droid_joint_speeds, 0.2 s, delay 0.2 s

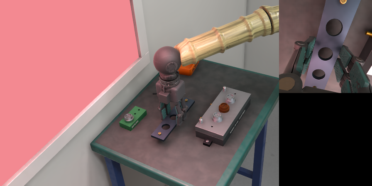R joints 112 9 71 76 114 82 -40, 818 126 850, 1 -1 -100, -98 -20 0, 50. Torso joints 403. Camera 120 808 1746, 61 -49 -62, -69 -71 -13

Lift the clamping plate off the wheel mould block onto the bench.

[-0.06, 0.00, -0.03, 0.02, -0.04, -0.06, 0.01, 0.64, 0.000]
